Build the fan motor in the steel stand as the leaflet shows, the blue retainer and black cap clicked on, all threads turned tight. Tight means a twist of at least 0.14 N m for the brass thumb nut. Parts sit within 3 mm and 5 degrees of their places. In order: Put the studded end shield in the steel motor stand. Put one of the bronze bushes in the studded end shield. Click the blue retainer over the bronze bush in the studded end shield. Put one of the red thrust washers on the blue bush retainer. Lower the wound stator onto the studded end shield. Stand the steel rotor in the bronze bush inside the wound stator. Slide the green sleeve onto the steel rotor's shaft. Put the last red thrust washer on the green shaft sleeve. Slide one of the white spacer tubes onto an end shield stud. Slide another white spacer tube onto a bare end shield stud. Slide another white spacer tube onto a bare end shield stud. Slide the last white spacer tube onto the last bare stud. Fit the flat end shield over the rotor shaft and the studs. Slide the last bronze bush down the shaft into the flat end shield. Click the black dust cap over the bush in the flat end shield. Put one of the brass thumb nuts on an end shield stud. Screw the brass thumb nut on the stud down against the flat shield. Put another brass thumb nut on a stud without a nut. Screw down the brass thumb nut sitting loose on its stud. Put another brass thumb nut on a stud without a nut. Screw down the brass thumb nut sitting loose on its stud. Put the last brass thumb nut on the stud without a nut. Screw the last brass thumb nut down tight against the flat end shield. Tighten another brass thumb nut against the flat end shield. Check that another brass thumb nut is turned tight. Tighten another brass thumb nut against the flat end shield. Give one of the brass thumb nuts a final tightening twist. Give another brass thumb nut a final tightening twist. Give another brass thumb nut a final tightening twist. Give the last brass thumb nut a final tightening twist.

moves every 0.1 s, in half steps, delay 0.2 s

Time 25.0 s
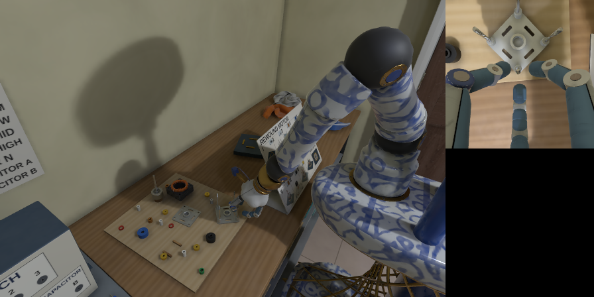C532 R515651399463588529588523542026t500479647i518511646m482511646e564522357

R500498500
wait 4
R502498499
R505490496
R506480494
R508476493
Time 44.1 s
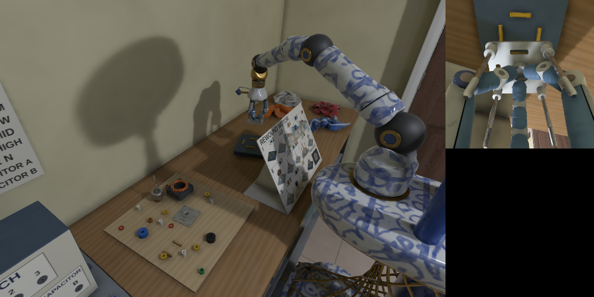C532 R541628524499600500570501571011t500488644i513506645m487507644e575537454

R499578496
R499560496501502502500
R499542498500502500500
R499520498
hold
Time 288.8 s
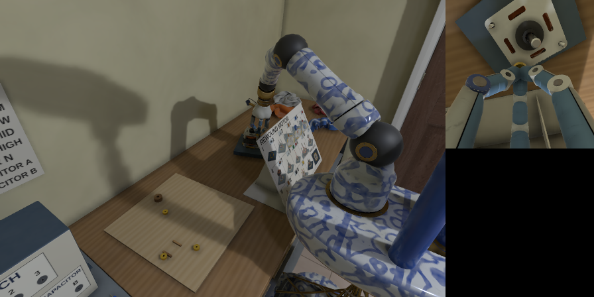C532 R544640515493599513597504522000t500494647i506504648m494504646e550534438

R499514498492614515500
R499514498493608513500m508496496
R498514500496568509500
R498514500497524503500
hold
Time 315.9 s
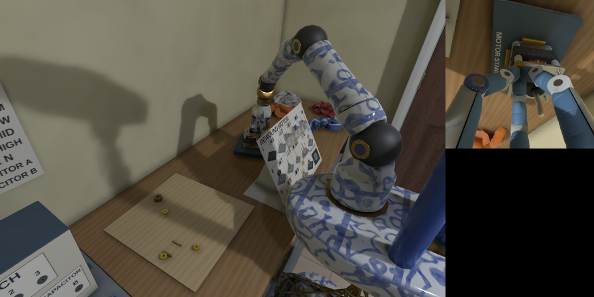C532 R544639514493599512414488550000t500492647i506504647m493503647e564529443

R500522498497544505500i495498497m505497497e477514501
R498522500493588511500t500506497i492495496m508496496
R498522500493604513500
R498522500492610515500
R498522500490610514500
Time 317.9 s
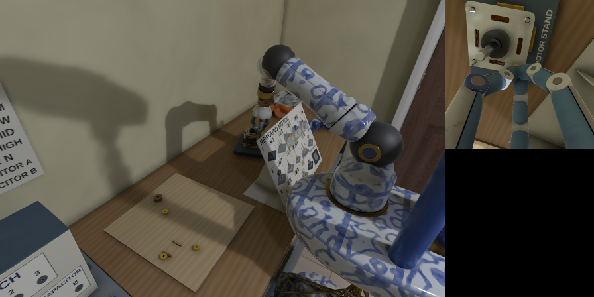C532 R544641515493599513578513438000t500492648i507500646m496504646e541541435

hold
hold
R497510497
R497498497
R497486495
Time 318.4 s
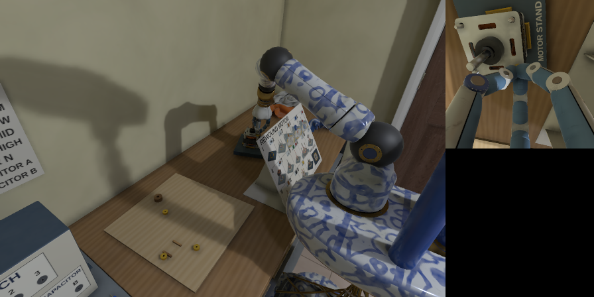C532 R544641515494599513558514419000t500491648i508498646m496503646e540542435

R499480496
R500484500
hold
hold
hold
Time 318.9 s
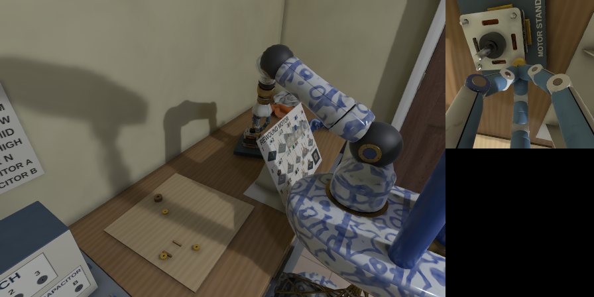C532 R544637514494599512557513419000t500493647i507502648m495504647e540541434

R500476500
R497454497t500502497i495499496m501497497
R481446477500494500500t500492499i505505499m492503500
R461450458499486498500t500486499i512509499m486506500
R443474439499478496500t500487500i512509500e473474442
R431504426499474496500
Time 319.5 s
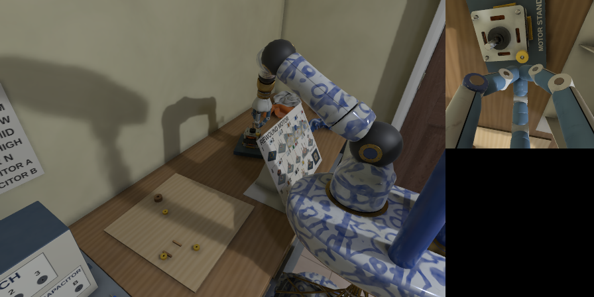C532 R543631514494599512558514419000t500492647i507502647m494504646e540536430

R427514421499474496500
R429516421497474495500i501500500
R429516421497472495500
R427516421497472495500
R429516421497474495500
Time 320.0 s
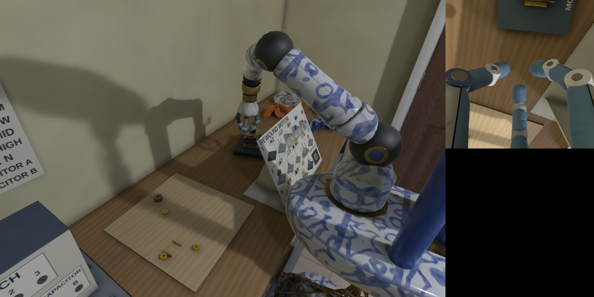C532 R524628493495599510576511436028t500478646i519511646m481511646e533530414

R429516421497474497500
R427516421499472498500
R428516423499472498500e479508450
R427516421497474497500
R427516419497474497500
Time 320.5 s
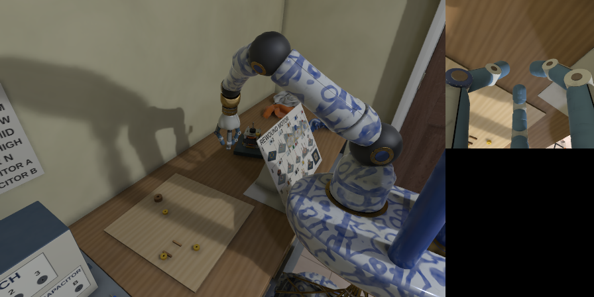C532 R506632472496600508589507456028t500478646i519511646m481511646e527528399

R430516422499472498500
R429516421499472498500
R427516421499474498500
R429516421497474497500
R429514421496472499500
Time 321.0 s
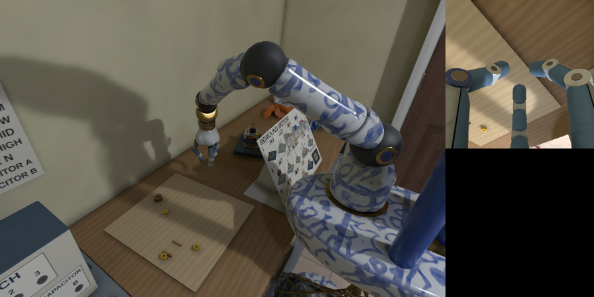C532 R483637448498600505599503483028t500478646i519511646m481511646e522532386

R428516423498472500500
R427516421498474500500
R427516419496474499500
R430522425496474499500
R436532431498474500500
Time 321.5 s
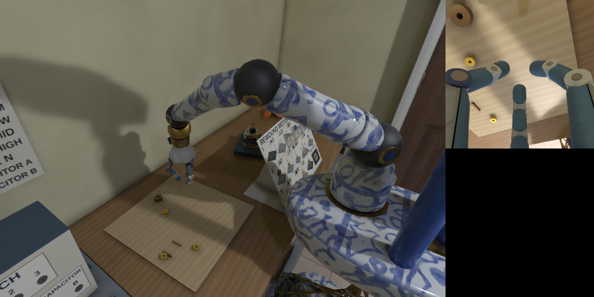C532 R463642425499600503600500509028t500478646i519511646m481511646e518540377

R453548449498476501500
R473560469498480501500
R488554489498488501500
R497542497
R500522500
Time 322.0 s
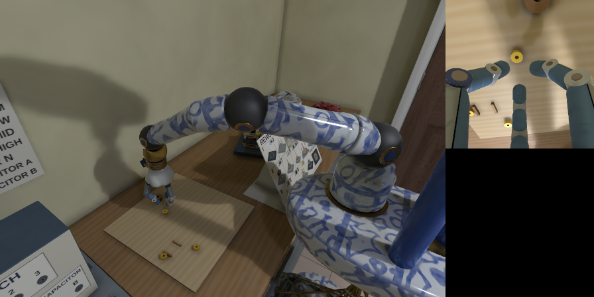C532 R449653409501600501595499532028t500478646i519511646m481511646e513553375

hold
hold
hold
R499512504
R497524503
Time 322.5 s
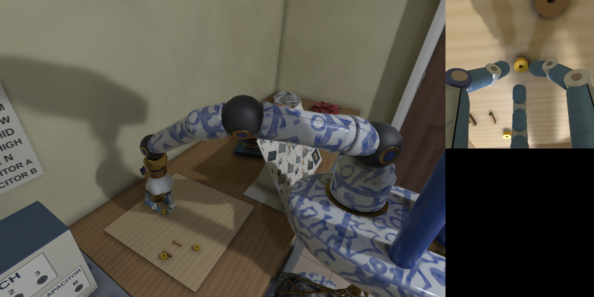C532 R448659408500600500594500534028t500478646i519511646m481511646e512557376

R498522501e494522499
R500516502
R502512500
R500506500
R500502500
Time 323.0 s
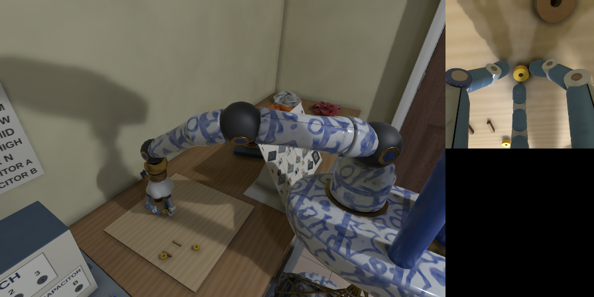C532 R448663409500600500594500534028t500478646i519511646m481511646e511561376

hold
hold
hold
Rt500504500i496498500m504498500
hold
Rt500504500i496498500m504498500
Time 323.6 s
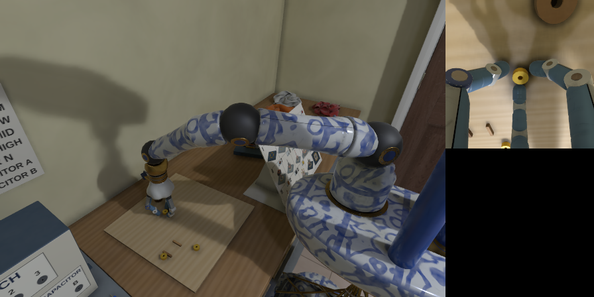C532 R448664409500600500594500534028t500478646i519511646m481511646e511561376

Rt500504500i496498500m504498500
Rt500504500i496498500m504498500
Rt500504500i496497500m505498500
Rt500501499i497498498m503499498
Rt500504498i493496496m507496496
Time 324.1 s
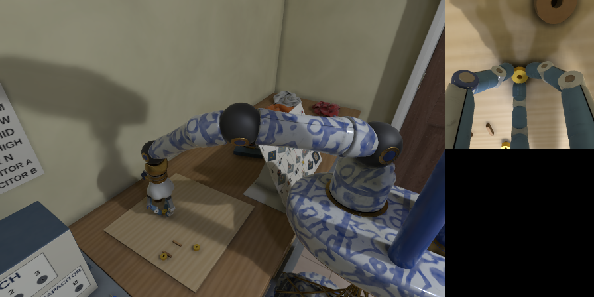C532 R448664409500600500594500534017t500484647i514508647m486508647e511561376

Rt500508496i489494494m510494494
Ri489494494m510494494
Rt500508496
Ri491494495
hold
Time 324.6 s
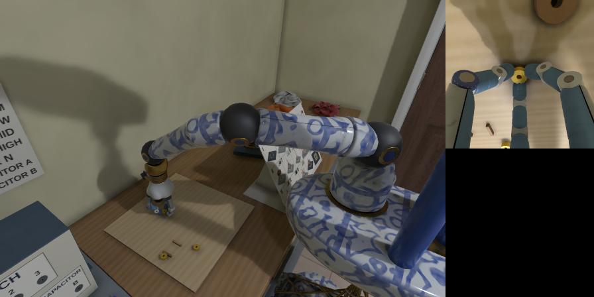C532 R448664409500600500594500534014t500484646i513508646m487507646e511561376

Rm509494495
hold
R500488500
R500470500
R500450500
R502438500
